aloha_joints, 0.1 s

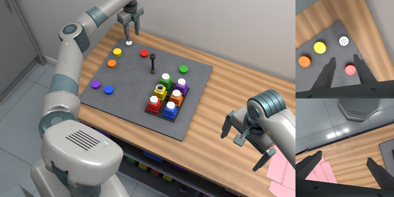R joints 112 32 -90 112 -68 94 -99, 509 -115 1098, 0 0 -100, 0 100 0, 128. L joints 81 61 -74 51 82 -94 -95, 633 690 907, -1 -1 -100, 99 10 -1, 50. Torso joints 663. Base. Camera 68 -253 1958, 31 46 -83, 81 -59 -2
[1.416, 1.057, -1.284, 0.886, 1.426, -1.644, -1.657, 0.39, 1.962, 0.567, -1.568, 1.961, -1.187, 1.640, -1.733, 1.00, 0.663, 0.000, 0.000, 0.000]

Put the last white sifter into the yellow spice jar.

[1.370, 1.016, -1.284, 0.707, 1.413, -1.563, -1.794, 0.39, 1.961, 0.567, -1.568, 1.961, -1.187, 1.640, -1.733, 1.00, 0.664, 0.000, 0.000, 0.000]
